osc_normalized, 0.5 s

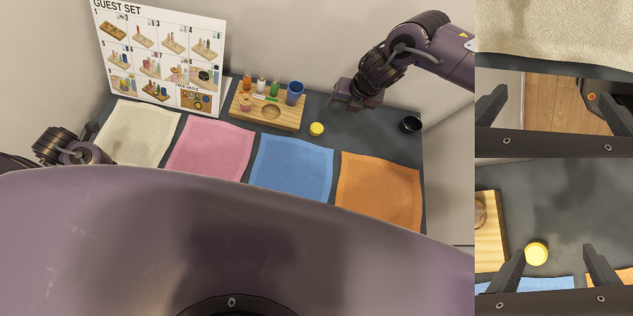R 559 -198 924, 22 -1 -98, -4 -100 1, 69. L 210 439 842, 0 0 -100, 0 -100 0, 110. Base. Head 14 68. Camera 110 14 1474, 36 9 -93, 24 -97 0

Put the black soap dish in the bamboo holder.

[0.094, -0.617, -0.042, -0.003, -0.027, -0.249, -0.49, 0.000, -0.002, 0.001, 0.000, 0.000, 0.000, -1.00, 0.000, 0.000, 0.000, 0.000, 0.000]
